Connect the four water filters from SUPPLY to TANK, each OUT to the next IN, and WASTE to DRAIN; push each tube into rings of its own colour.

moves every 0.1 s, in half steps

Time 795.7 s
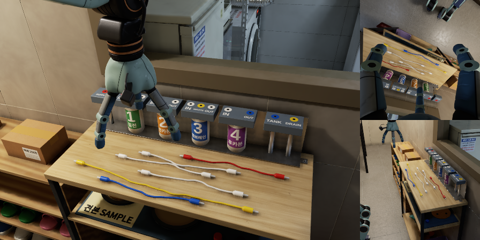C535 R476592376499600500409500541142t500418647i571541647m429541647e430503308

Rt500501500i499500500m501500500
R512500493498502496500t500512500i490494500m510494500
R534498482496504493500
R559498471494508489500t500510499i491495499m509495499
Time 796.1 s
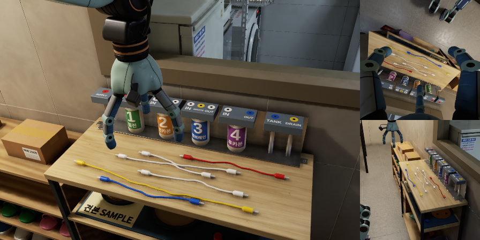C535 R480592374502600498409502542128t500428647i562536647m438536647e430503308

R579498461492510484500t500507499i491495499m509495499
R589498455490512481500t500506500i490494500m510494500
R589498455490512481500t500505500i490494500m510494500
R584498458490512481500t500506500i489494500m511494500
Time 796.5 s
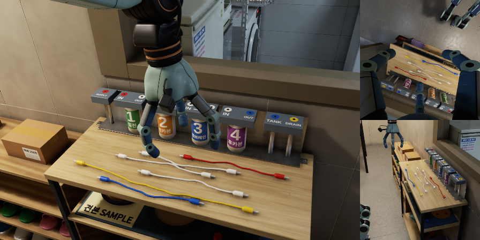C535 R501592364515598490415518550102t500437647i550529647m450529647e433504310

R574498464491510482500t500507500i490494500m510494500
R556498473493508488500t500508500i490494500m510494500
R540498481495506491500t500509500i490494500m510494500
R523500488496504493500t500509500i490494500m510494500
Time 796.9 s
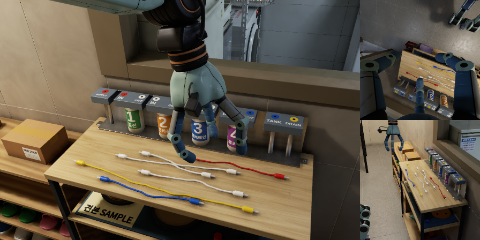C535 R512591358522596485420527553076t500447646i537521647m463521647e437505311

Rt500509500i490494500m510494500
Rt500511500i489494500m511494500
Rt500512500i489494500m511494500
Rt500512500i489494500m511494500
